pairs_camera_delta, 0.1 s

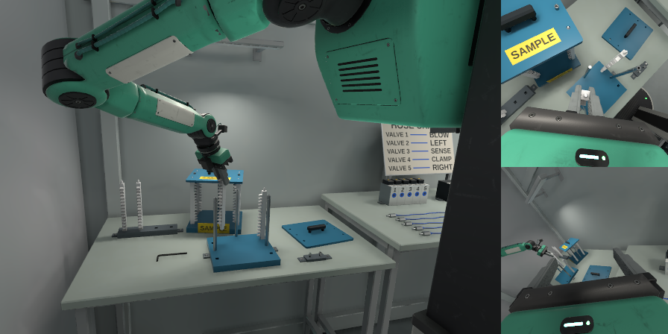R 603 -137 968, -83 1 56, 55 16 82, 110. L -89 44 968, 27 78 56, 78 17 -61, 13. Base. Camera 499, 3 -98 -22

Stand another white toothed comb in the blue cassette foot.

R: position x=+0 y=+0 z=+0 | L: position x=+48 y=+6 z=-19 rotation rx=-0.7 ry=+9.8 rz=+1.8 grip=-13 | base forward=+0 left=+0 turn_left=+0.0
